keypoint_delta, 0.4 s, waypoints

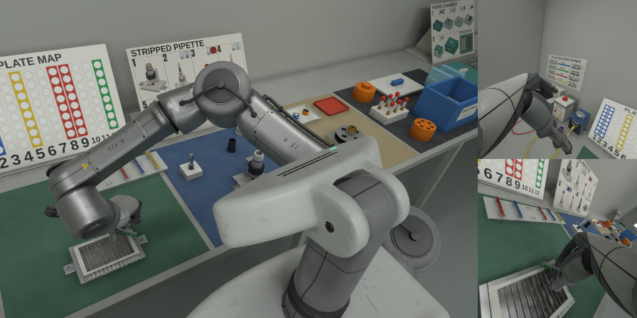R -200 731 552, 0 100 5, 31 -5 95, 0, tips 18 39 122, 19 62 123, 7 48 70, -11 46 62. L -422 374 373, -28 62 73, 95 31 9, 104, tips 9 10 133, 25 -112 135, 6 -113 135, -11 -113 131. Base. Camera 765, 7 65 76, 99 -11 0

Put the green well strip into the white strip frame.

R499506500501501501501501501t500505498i501496498m500500500r500500500 L500500500500500499500500499 B500500500
